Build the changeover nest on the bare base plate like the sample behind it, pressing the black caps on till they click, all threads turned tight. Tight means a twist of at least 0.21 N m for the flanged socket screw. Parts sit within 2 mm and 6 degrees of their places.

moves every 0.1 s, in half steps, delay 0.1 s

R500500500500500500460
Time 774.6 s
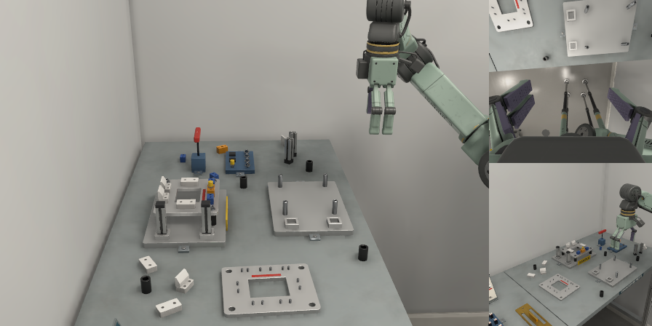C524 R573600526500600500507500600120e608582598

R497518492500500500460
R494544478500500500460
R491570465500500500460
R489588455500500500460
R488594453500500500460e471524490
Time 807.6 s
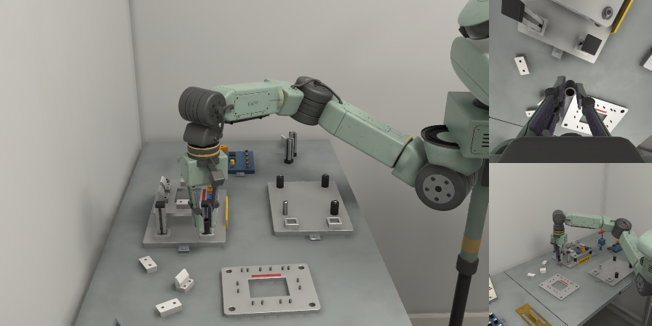C524 R487642504498600500592502539017e547599574

R581500578
R581500580e577496579
R581500578
R581502576
R581502578
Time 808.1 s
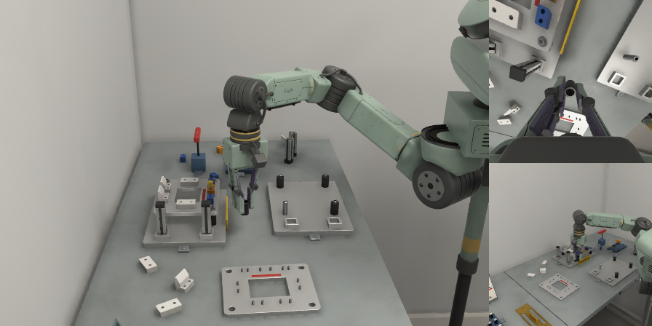C524 R508642524499600500592501539017e567599594

R581500578
R576502575
R562512560
R544520543
R525516523502500500500
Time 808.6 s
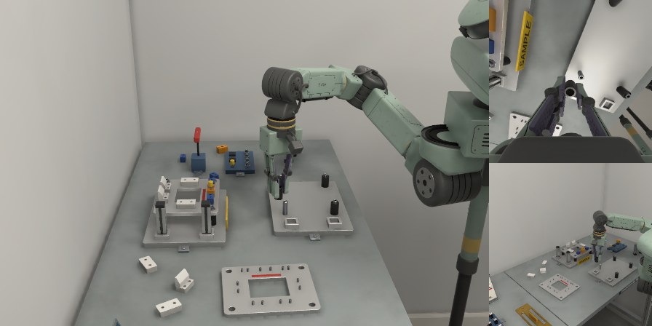C524 R526644541499600500592501539017e587605607

hold
R500502500
hold
hold
hold
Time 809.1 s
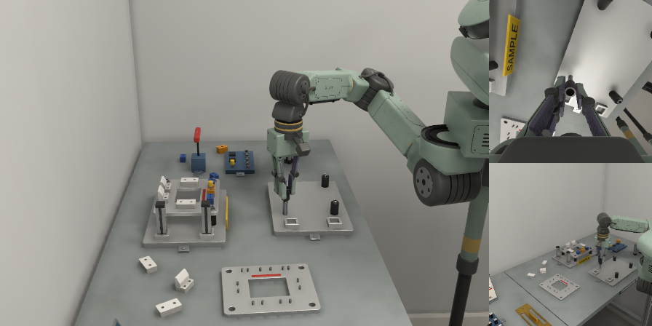C524 R528646543499600500592501539017e589605607

R500504502
R500510502
R500518502
R500522500
R500526500
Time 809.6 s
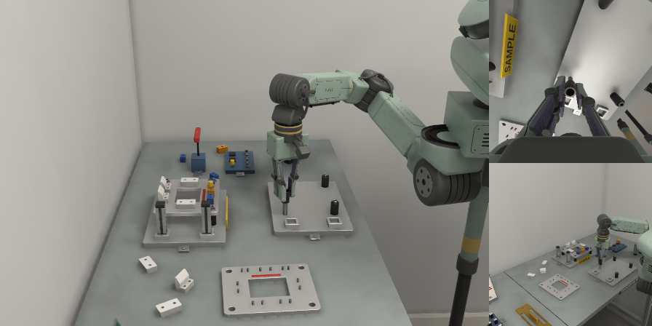C524 R528649543499600500592501539017e589607608

R500532500
R500532500
R500532500
R500520500
hold
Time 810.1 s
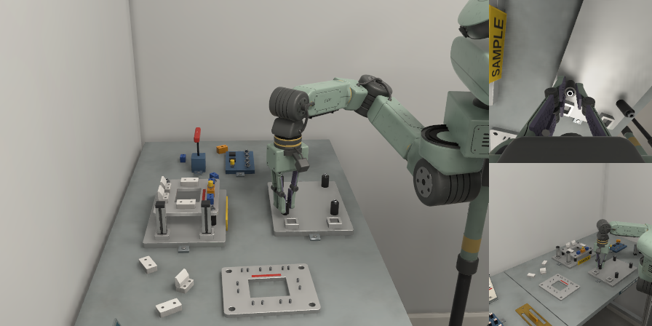C524 R528656543499600500592501539017e589610609

hold
R500500500498500498512
hold
R500500500500500500500
R500500500
hold
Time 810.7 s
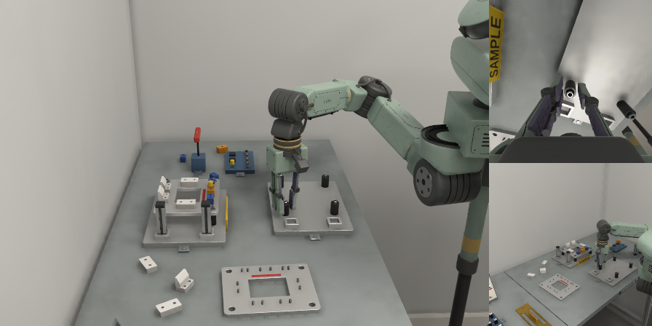C524 R528656543499600500592501539029e589611609

hold
R500490500
R500480500
R500472500
R500466498500498500532
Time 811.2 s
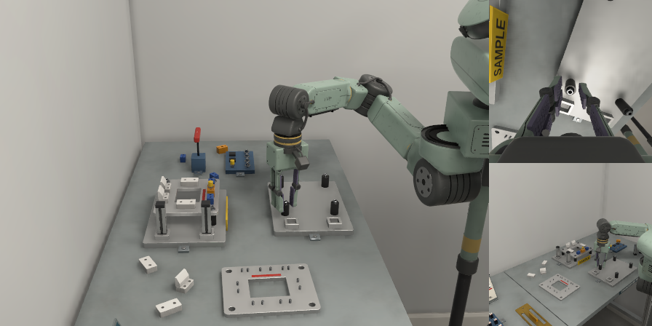C524 R528653543499600500592501539029e589609609

R497452490500486500500
R495440478500472500500
R491442461500462500500
R487452445500460500500
R483470434500460498500
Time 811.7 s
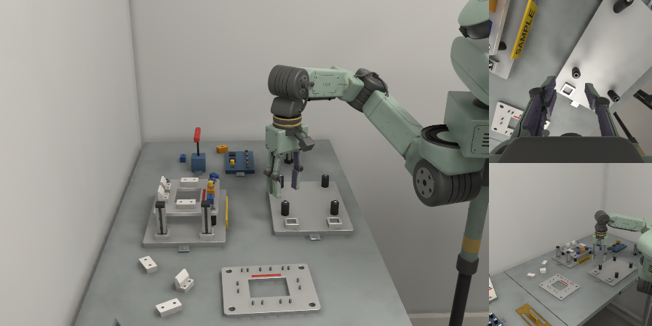C524 R526639536499600499580501560060e581604604

R482486428500460500500
R482496422500460500500
R482500422500460500500
R482504424500462500500
R482508426500462500500
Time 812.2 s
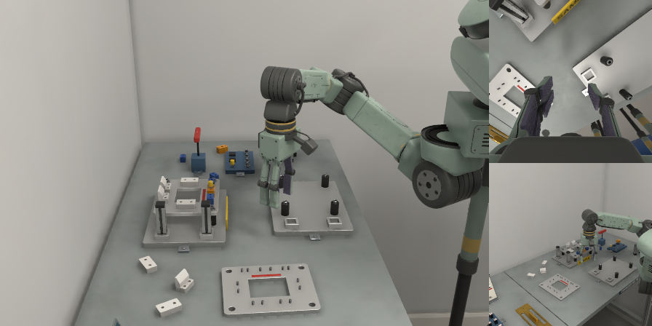C524 R522638516500600500554500584061e563602593

R482514426500462500500
R482522426500460500500e447506452
R482530428500460502500
R483534434498460502500
R485542435498460500500
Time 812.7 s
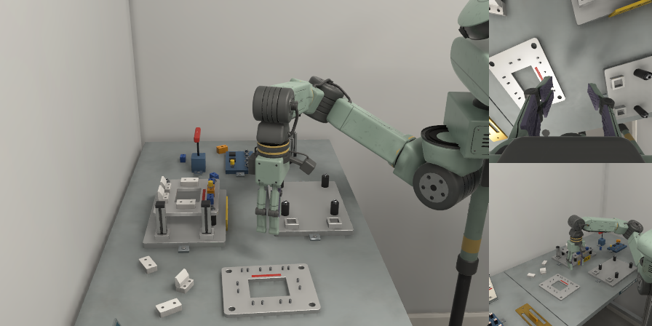C524 R517644498500600500522500598061e549604580

R486548439500460500500
R487548447500464500500
R490544457498470500500
R495528474498482500500
R497510490
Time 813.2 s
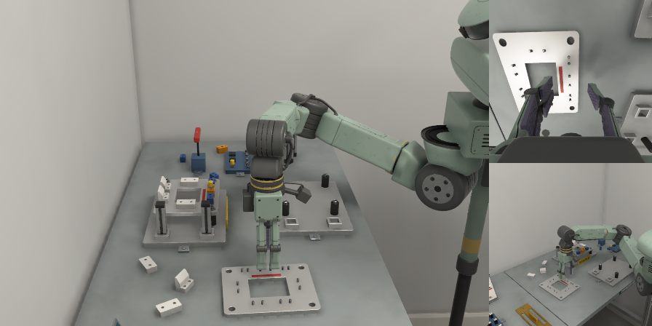C524 R514655486500600500493500600061e540611570

hold
hold
R500514500
R500528500
R500536500
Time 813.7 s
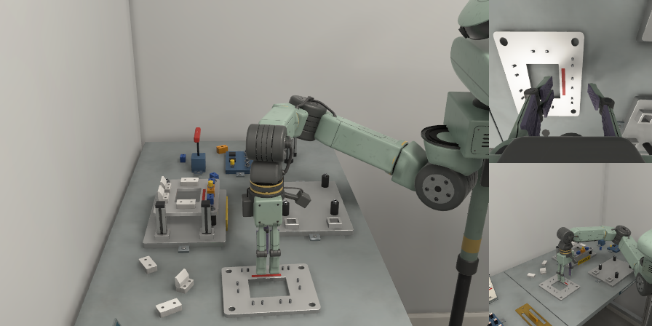C524 R514658485500600500493500600061e540613571

R500532500
R500522500
hold
hold
R500498500500500502460
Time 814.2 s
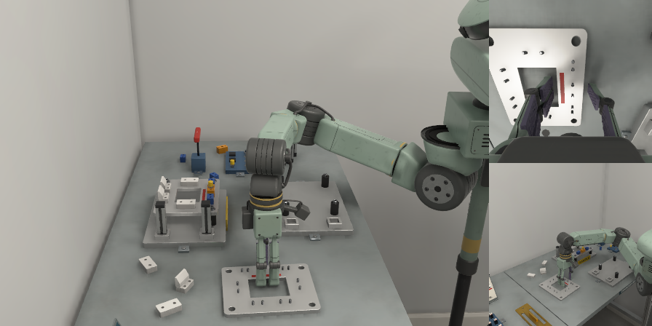C524 R514662485500600500493500600061e540615571

R500500500500500502460
R500500500500500500460
R500500500500500498460
R500500500500500500460
R500500500500500500490
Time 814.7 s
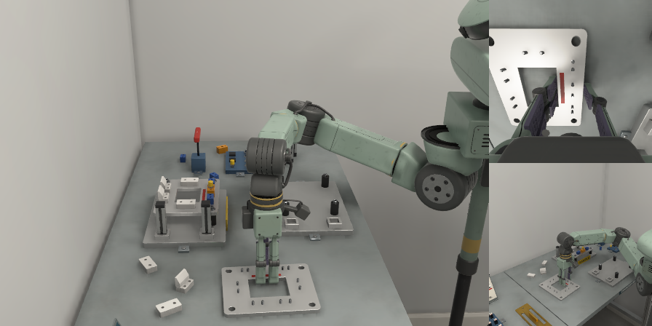C524 R514662485500600500493500600045e540615571

R500500500500500500490
R500500500500500500490
hold
hold
hold
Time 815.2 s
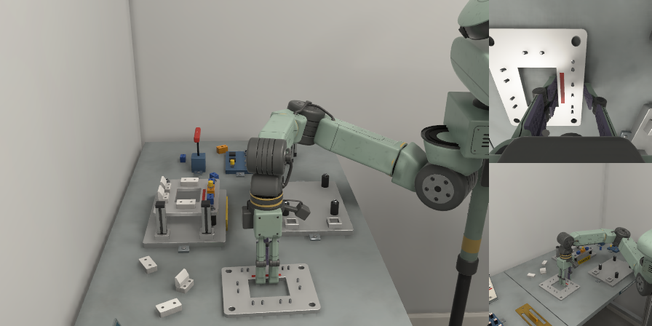C524 R514662485500600500493500600044e540615571

hold
R500494500
R500490500
R500484500
R502478502498502500500
R510464517498514500500
R519450534498528500500
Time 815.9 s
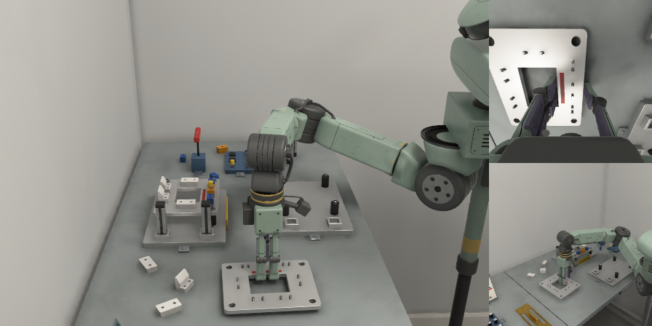C524 R515658487500600501497499600044e541612572

R525446549498536500500
R529452555498538500500
R532458558498538500500
R534466560498538498500
R535474564498538498500
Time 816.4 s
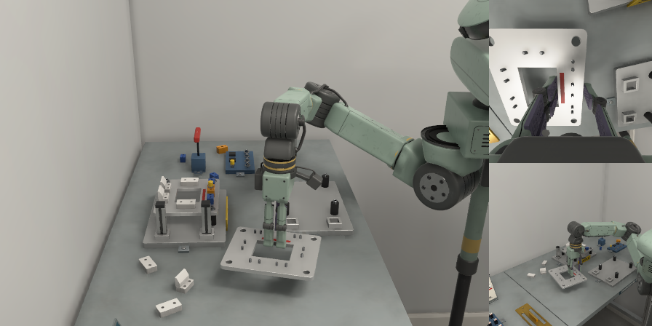C524 R522647500499600500530500596044e552606584

R535482568500538500500
R537488568500538500500
R537492568498540500500
R537496568498540500500
R535498566498538500500
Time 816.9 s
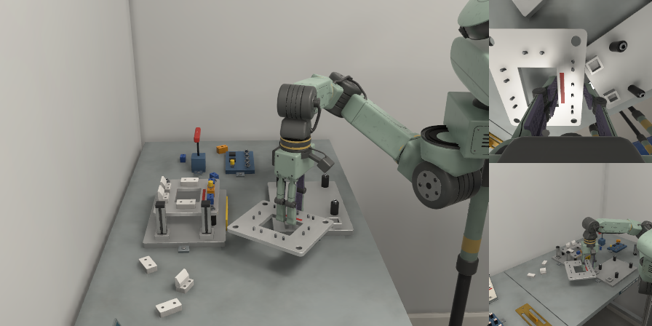C524 R532645518499600500561500579044e569605598

R535498566500538500500
R535496566500536500500
R537496568498536500500
R537496568498538500500e591504534
R537498566498538500500e598492525
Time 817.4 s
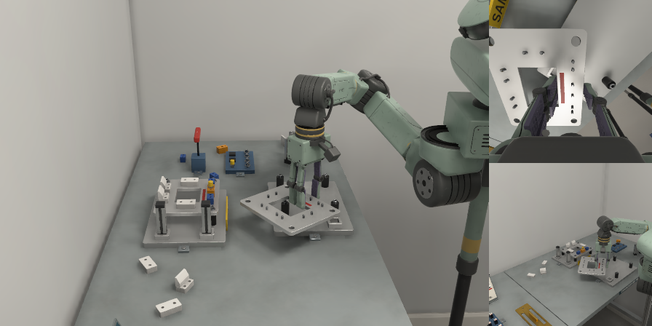C524 R541645536500600500584500554044e590606608

R535498566500538500500e609474516
R535496568500538502500e612480511
R537496568500538502500
R537496568500538502500
R535498566500538500500
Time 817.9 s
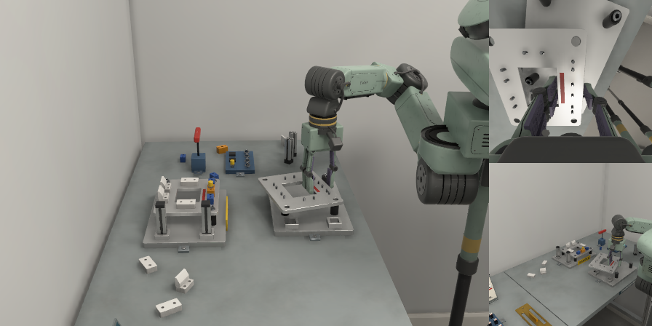C524 R551645553500600500597500523044e616604611

R530508559500536500500
R524518545500530502500
R513514524500516502500
hold
R500496502
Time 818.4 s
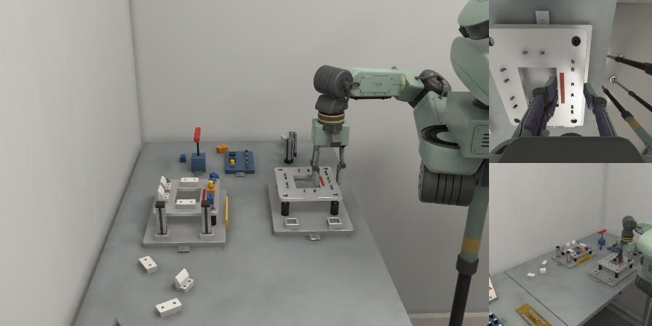C524 R556648562500600500600500502044e629608611

R500496500
hold
R500496498501500504500
R500500500
R500504500
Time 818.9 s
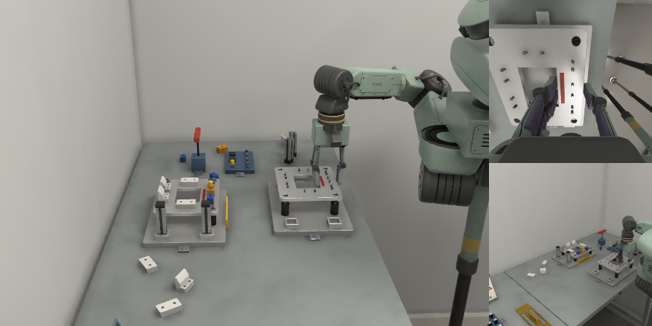C524 R556648562499600500600501502044e629608611

R500506498
R500508498
R500508500
R500508500
R500506500500500502500
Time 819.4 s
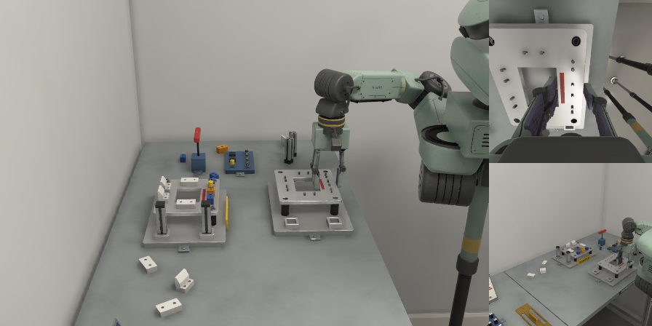C524 R556651562500600500600500502044e629609612

hold
hold
R500502500500500500510
hold
hold
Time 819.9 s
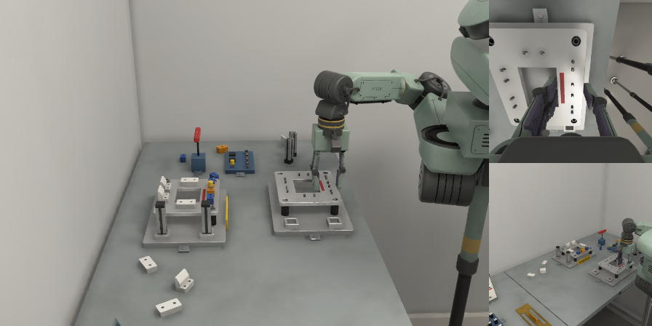C524 R556651562500600500600500502050e629610612

hold
hold
hold
R500490500
R500480500
R500472500
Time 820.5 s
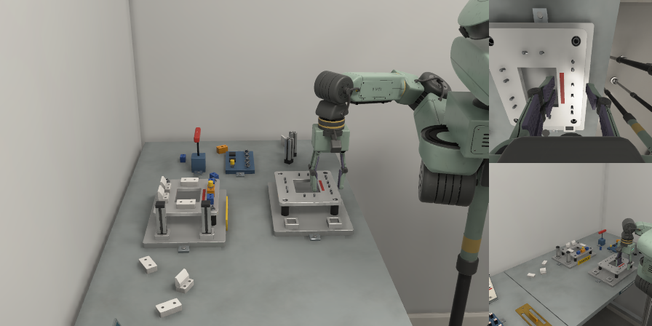C524 R556650562499600500600501502055e629609612

R496472503500500500471
R481470521500498500500e497474492
R461472539500494500500e498458486
R443482560500492500500e485470492
R432494569500490500500e468494502
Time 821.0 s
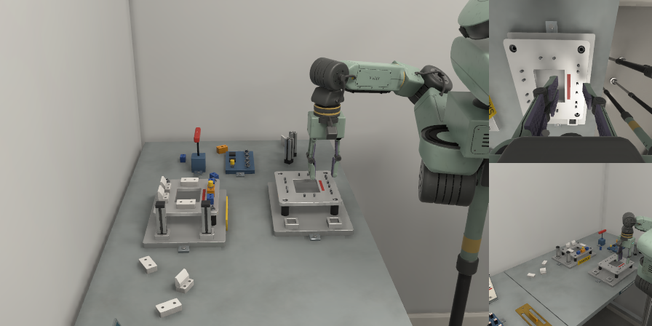C524 R550643568499600500600501504034e627602610

R427500574500490500500
R427500574502490502500
R425500576502488502500
R427500576502488502500
R425502576500490500500
